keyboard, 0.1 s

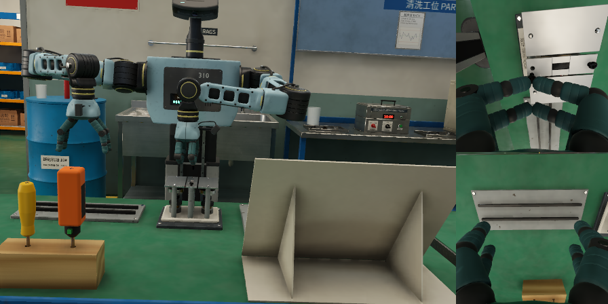R -388 235 1153, 0 100 0, 100 0 3, 109, tips 18 -62 131, 19 63 131, -19 63 131, -19 -62 131. L -104 284 1178, 1 100 0, -5 1 -100, 1, tips 18 8 109, 19 -9 109, -19 -7 109, -19 8 108. Base. Camera 415, 1 19 98, 100 -5 0

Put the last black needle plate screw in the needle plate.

R> x1 L> x1
